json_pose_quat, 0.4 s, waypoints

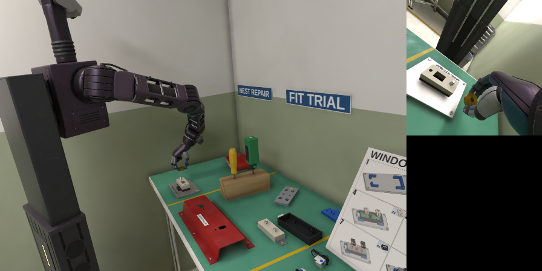R 433 -34 71, 0 0 -100, -85 53 0, 22, tips 14 22 105, 19 57 105, 4 56 106, -8 36 47, -18 35 43. Base. Camera -312 -929 549, 68 67 -28, 67 -73 -11
{"arm": {"position": [0.433, -0.034, 0.071], "rotation": [0.000, 0.486, -0.874, 0.000], "gripper": 0.022, "thumb": [0.014, 0.022, 0.105], "index": [0.019, 0.057, 0.105], "middle": [0.004, 0.056, 0.106], "ring": [-0.008, 0.036, 0.047], "little": [-0.018, 0.035, 0.043]}, "base": [0.000, 0.000, 0.000]}

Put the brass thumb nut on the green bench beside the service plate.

{"arm": {"position": [0.450, -0.021, 0.072], "rotation": [-0.001, 0.065, -0.998, 0.001], "gripper": 0.007, "thumb": [0.014, 0.040, 0.099], "index": [0.019, 0.047, 0.103], "middle": [0.005, 0.047, 0.102]}}
